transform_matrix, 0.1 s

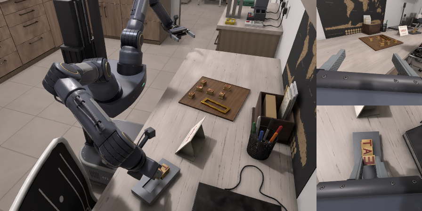R 469 -555 817, 27 44 -85, 93 -34 12, 27. L 326 445 888, 71 -70 -7, -70 -71 -5, 110. Base. Camera 643 -1006 1450, -27 75 -60, 95 32 -1
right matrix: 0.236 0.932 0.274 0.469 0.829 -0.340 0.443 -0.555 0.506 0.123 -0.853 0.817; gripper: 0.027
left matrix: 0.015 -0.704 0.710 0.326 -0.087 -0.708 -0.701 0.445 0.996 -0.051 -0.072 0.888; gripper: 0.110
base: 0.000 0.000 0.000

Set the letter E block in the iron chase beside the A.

right matrix: 0.235 0.933 0.274 0.469 0.833 -0.339 0.438 -0.554 0.501 0.126 -0.856 0.808; gripper: 0.000
left matrix: 0.014 -0.704 0.710 0.326 -0.087 -0.708 -0.701 0.445 0.996 -0.052 -0.071 0.888
